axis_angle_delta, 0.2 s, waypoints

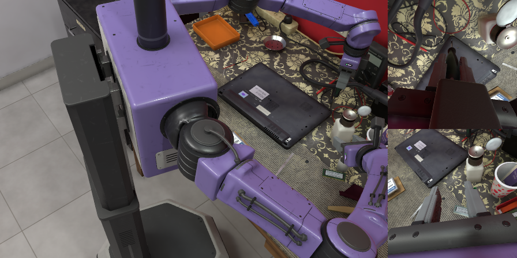R 511 -169 178, 20 79 -58, 97 -24 0, 42. L 641 47 161, -1 -1 -100, -71 -71 1, 23. Base. Camera -107 -685 1096, 21 59 -78, 94 -34 -1

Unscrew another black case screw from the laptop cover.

right position: 0.0 0.1 0.0; rotation: -0.04 1.00 0.09 0.1
left position: 0.3 0.3 -0.2; rotation: 0.01 0.00 1.00 23.4; gripper: 0.0
base: 0.0 0.0 0.0
